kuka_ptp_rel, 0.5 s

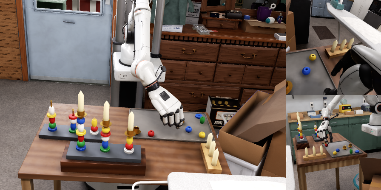R joints 2 34 102 49 46 -93, 653 136 81, -18 23 -96, 80 60 -1, 23, tips 21 36 176, 22 98 178, 9 62 105, -14 57 94, -30 55 84. Torso joints 536. Camera 1935 -219 874, -88 14 -45, 12 99 8

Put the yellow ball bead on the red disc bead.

PTP_REL {A1 -12.18, A2 4.85, A3 -5.46, A4 2.50, A5 -6.08, A6 4.75}
GRIP(22.5)
